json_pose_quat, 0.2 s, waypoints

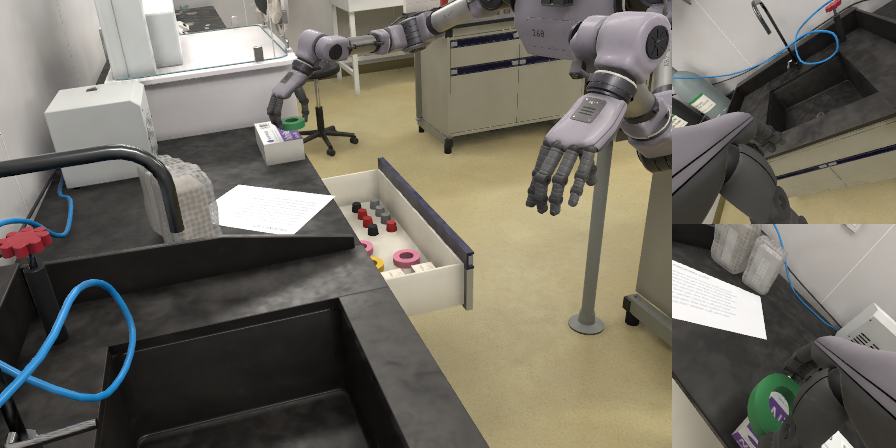R 496 -579 919, 0 0 -100, 100 -6 0, 64, tips 15 6 124, 24 86 126, 5 85 125, -14 80 122, -35 80 110. L 592 425 1049, 0 0 -100, -100 0 0, 96, tips 15 12 123, 26 -105 124, 5 -106 125, -16 -106 122, -40 -102 103. Base. Camera 1301 954 1437, -46 -77 -44, -83 55 -9
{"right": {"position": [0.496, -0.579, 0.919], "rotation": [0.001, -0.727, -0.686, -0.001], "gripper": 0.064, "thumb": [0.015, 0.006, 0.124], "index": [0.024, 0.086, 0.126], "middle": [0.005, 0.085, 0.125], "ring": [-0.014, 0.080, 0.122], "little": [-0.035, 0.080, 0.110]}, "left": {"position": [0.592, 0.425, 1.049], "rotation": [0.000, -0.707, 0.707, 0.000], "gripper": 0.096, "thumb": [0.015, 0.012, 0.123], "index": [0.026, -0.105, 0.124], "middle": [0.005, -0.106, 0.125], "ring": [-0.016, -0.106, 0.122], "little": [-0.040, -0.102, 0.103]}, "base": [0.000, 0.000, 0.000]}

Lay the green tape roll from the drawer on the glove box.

{"right": {"position": [0.504, -0.609, 0.918], "rotation": [0.001, -0.776, -0.631, 0.000], "gripper": 0.049, "thumb": [0.016, 0.020, 0.124], "index": [0.023, 0.078, 0.125], "middle": [0.005, 0.078, 0.124]}, "left": {"position": [0.593, 0.425, 1.050]}}
